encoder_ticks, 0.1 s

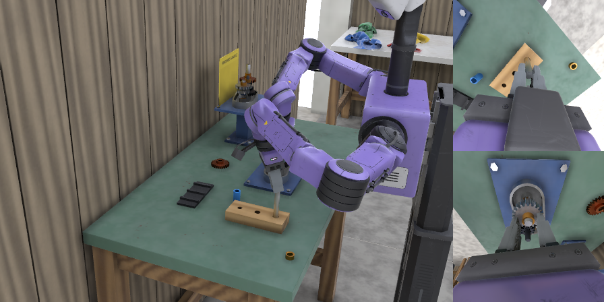R joints 111 12 79 104 69 114 -44, 381 3 110, 2 -24 -97, 99 10 0, 32. L joints 121 80 71 132 -24 -121 -60, 327 265 129, -22 -10 -97, -44 90 0, 15. Torso joints 714. Base. Camera 96 1508 807, 26 -87 -42, -95 -30 2
3308,2180,2950,3236,2834,3347,1543,32,3420,2963,2850,3550,1775,671,1366,15,714,0,0,2048

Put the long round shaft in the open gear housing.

3341,2202,2966,3230,2855,3370,1504,32,3475,2945,2866,3528,1873,606,1418,10,714,0,0,2048
